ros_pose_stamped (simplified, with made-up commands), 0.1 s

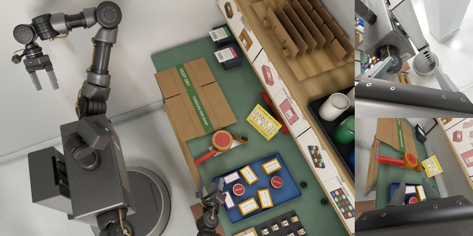R 507 -148 166, 52 73 -44, 61 5 79, 44. L -64 352 506, 0 -72 -69, -71 49 -51, 110. Base. Camera 285 -373 1535, 9 39 -91, 96 -29 -3
right_pose: {position: {x: 0.5072, y: -0.1485, z: 0.1658}, orientation: {x: 0.447, y: 0.723, z: 0.526, w: 0.034}}
right_gripper: {position: 0.0435}
left_pose: {position: {x: -0.0645, y: 0.3525, z: 0.5057}, orientation: {x: 0.354, y: -0.848, z: 0.362, w: 0.154}}
left_gripper: {position: 0.1100}
base: {forward: 0.0000, left: 0.0000, turn_left: 0.000}

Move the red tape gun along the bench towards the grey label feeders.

right_pose: {position: {x: 0.5074, y: -0.1489, z: 0.1655}, orientation: {x: 0.447, y: 0.723, z: 0.526, w: 0.034}}
left_pose: {position: {x: -0.0494, y: 0.3057, z: 0.5422}, orientation: {x: 0.458, y: -0.809, z: 0.321, w: 0.183}}
